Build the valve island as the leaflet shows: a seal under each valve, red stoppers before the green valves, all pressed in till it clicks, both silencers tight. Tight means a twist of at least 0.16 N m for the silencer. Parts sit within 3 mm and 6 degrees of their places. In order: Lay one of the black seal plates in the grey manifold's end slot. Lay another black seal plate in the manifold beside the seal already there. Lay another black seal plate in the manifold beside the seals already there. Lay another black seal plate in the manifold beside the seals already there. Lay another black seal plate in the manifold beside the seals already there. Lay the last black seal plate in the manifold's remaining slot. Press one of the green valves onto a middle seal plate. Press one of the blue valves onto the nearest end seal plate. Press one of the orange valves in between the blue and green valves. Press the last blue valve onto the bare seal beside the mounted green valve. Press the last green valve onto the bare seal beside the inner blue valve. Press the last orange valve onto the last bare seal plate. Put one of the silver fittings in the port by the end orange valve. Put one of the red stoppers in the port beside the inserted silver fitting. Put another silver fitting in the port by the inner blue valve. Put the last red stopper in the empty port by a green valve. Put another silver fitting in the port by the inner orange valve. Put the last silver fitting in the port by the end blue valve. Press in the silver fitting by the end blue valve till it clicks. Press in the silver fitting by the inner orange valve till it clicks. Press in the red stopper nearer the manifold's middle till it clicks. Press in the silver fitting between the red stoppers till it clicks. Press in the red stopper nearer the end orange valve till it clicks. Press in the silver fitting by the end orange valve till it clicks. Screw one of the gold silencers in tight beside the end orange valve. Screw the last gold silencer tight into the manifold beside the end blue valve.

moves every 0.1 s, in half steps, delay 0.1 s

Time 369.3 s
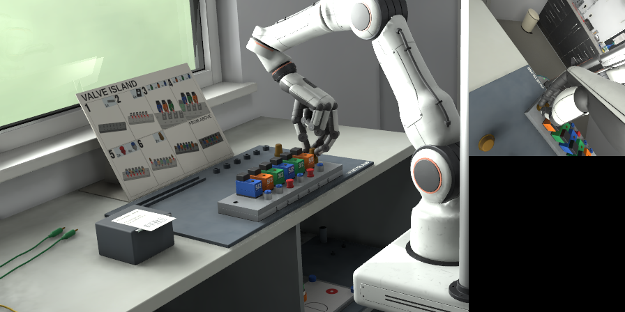C516 R541638735489599488589504454002t516552675i532567674m510584678r486561580l469559572e572546667

R503506491480604491500t510529489i500502501m496477489
R501506492481602493500
R499504492485586495500t514528489i501506503m498476488
R499504492490548500500
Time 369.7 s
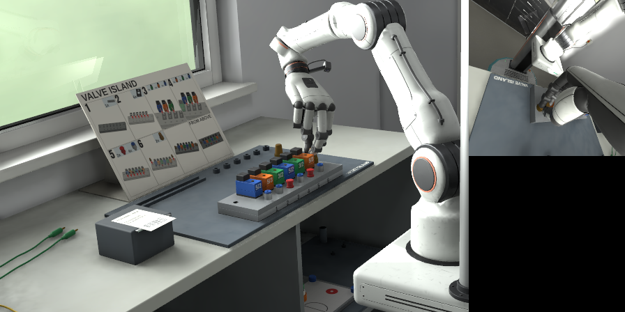C516 R541639735488598486532491406000t511555674i531562672m507583678r486561580l469559572e574554680

R499502492t517526490i502509504
Rt518526490i502510504m498476487
hold
Rt512516495i501506503m500485493
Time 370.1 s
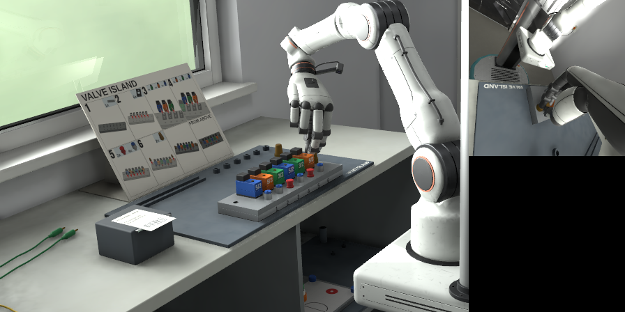C516 R541639735486598485521488403000t511555673i531562672m506583678r486561580l469559572e576555682

Rt502502500i500500501m503498500
Rt500499500i500501500m503503501
R499502492498500502500t500498500i500502500m501503501
Rt501499500i501504501m501503500
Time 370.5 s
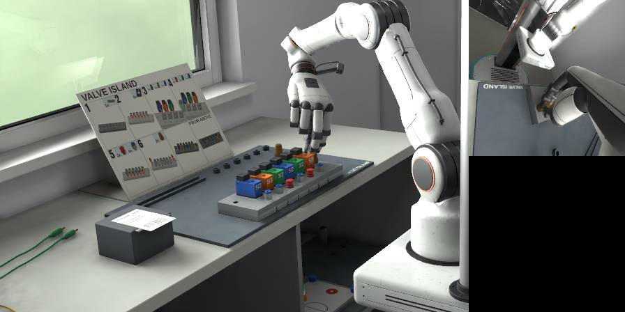C516 R541639734486598485520488403000t510552674i530560671m508585679r486561580l469559572e577555682

Rt501499500i501505502m501503500
Rt505494501i504519505m501506500r500498503l501498503
Rt509491502i504525506m501502499r500497505l501497504
Rt509493502i503528507r500495506l501498508
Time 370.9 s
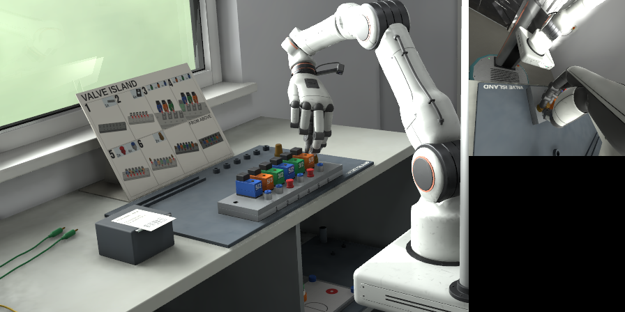C516 R541639734486598485520488403008t513548675i531564670m509590679r486560582l469558574e577555682

Rt505498501i503532507r500498508l501499506
R500494498t502501501i500512503l500499505
R502482500i500499501r500501505l501499503
R502472500i500492500r500500503l500500503
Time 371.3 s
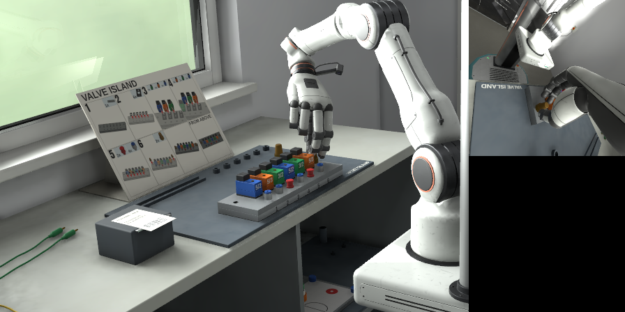C516 R541638734486598484520488403028t520544676i534596679m509589678r486557591l469556582e576555682

R500466498t501500500i500494499r500500503
R498462500502498502500t501495500i500502500m500504500l500500501
R497462505505492503500t501494500i500505500m500505500
R492466512512482508500
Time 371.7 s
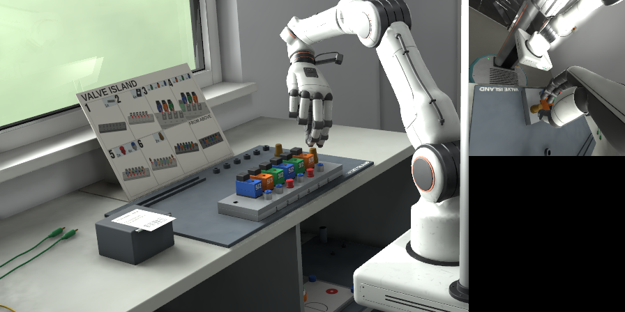C516 R540631734485598486522489403029t521541677i534591678m509592678r486557594l469556585e577553681

R484472521523468514500
R473480531529456515500
R465490541530444507500
R458496550528436497500
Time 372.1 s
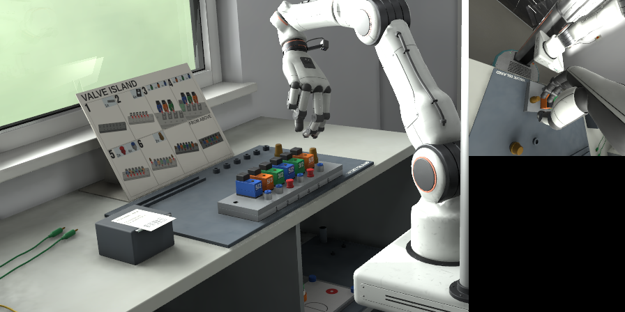C516 R535626741478597496547508412035t521538677i534594678m509594678r486557594l469556585e576551677

R453498555525430491500
R453498555522428488500
R454500551517432483500
R458506546511440480500
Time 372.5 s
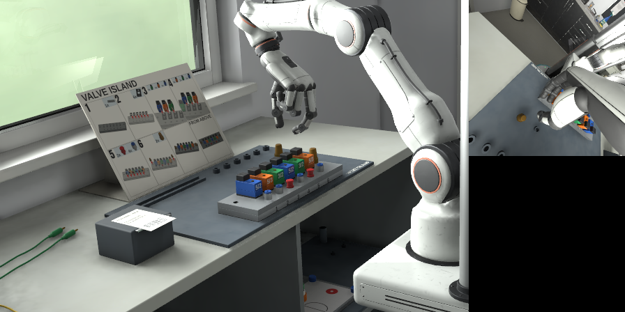C516 R526626753484599501585515450035t521538677i534594678m509594678r486557594l469556585e565556679

R463516541500450476500
R469528532496462476500
R479536520497478486500
R492530510501488496500
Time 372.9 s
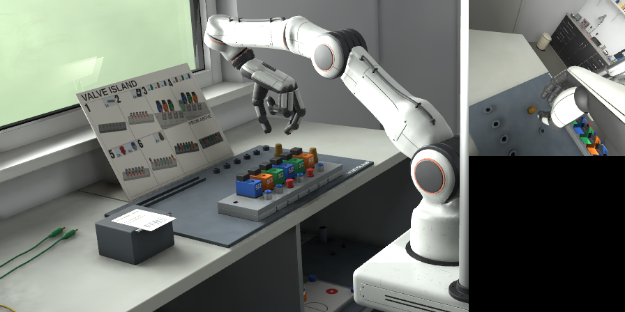C516 R519631760500600497598499482035t521538677i534594678m509594678r486557594l469556585e553569683

R499516504
hold
hold
hold
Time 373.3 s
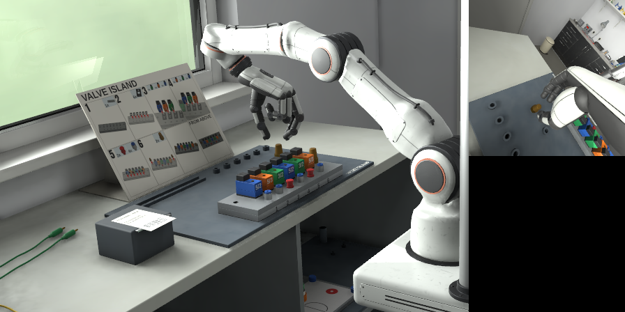C516 R519634761501600498599499485035t521538677i534594678m509594678r486557594l469556585e551571684

R504510501502500500500
R507520503504500499500
R505518503
R504510501
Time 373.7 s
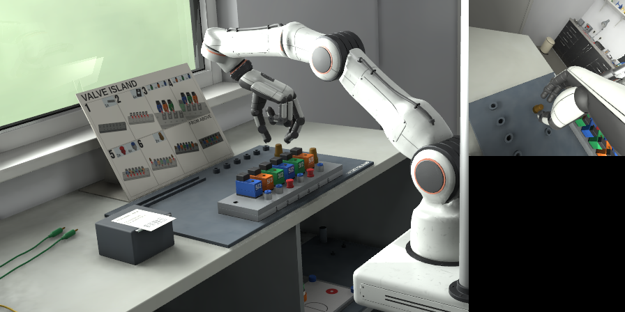C516 R519637762501600499599498485035t521538677i534594678m509594678r486557594l469556585e552570684

R504512499
R502518500
R500516498
R502510498
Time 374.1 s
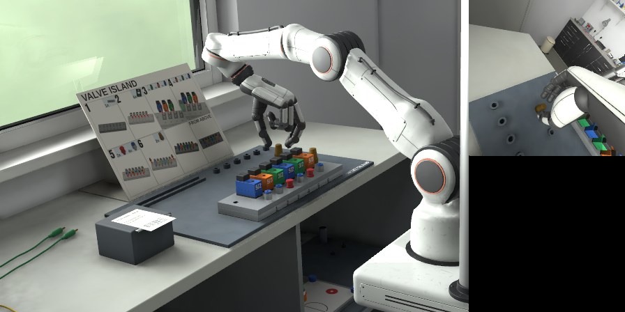C516 R520640763501600499599498485035t521538677i534594678m509594678r486557594l469556585e552570684

R502506498
R502506500
hold
hold
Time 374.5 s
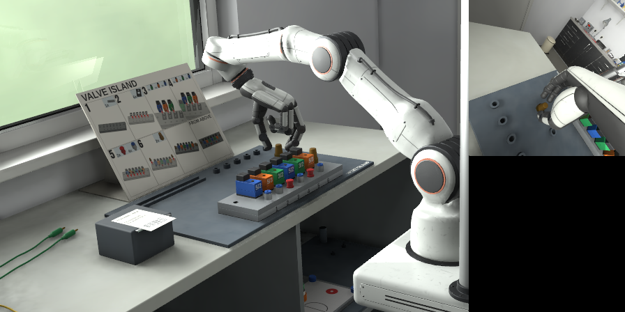C516 R519642763501600499599499485035t521538677i534594678m509594678r486557594l469556585e552570684

R502498498t500504500i500496500m500497500
Rt500506500i500494500m500495500
Rt500506500i500494500m500495500
Rt500505500i500494500m500494500
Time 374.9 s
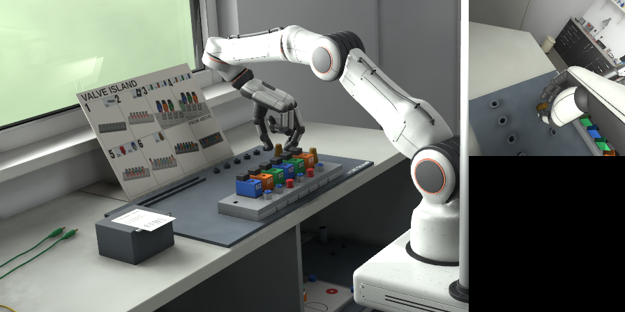C516 R519642762501600499599499485026t522543677i534590678m509590678r486557594l469556585e552570684

Rt500504500i500494500m500495500
Rt500504500i500494500m500494500
Rt500505500i500493500m500494500
Rt500505500i500493500m500494500
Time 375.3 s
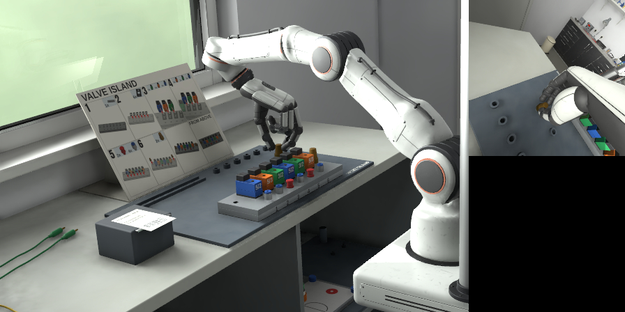C516 R519642762501600499599499485014t522548677i534582679m509583678r486557594l469556585e552570684

Rt499500500i499493500m500499500
Rt500504499i499498499m499498499
Rt501511497i499497498m499495498r500501497l501500498
Rt501514496i499497498m499494497r500500496l501501496
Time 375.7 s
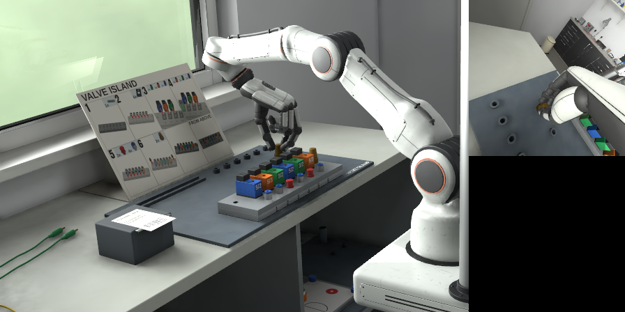C516 R519642762501600499599499485010t521548677i534577679m509581678r486557594l470556584e552570684

Rt501512496i499495498r500500496
Rt501512497i499494498m500493497r500500496l501501496
Rr500500496l501501497
Rr500501496l501501497
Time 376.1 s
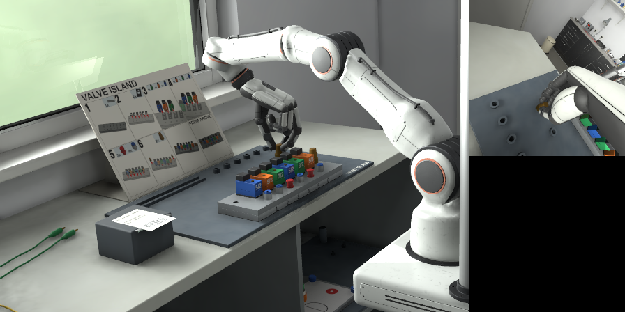C516 R519642762501600499599499485007t522550677i534577678m509581678r486557588l470557579e552570684

Rr500501496l500501497
R502496500
R502482500r499501496l500501497
R502464498
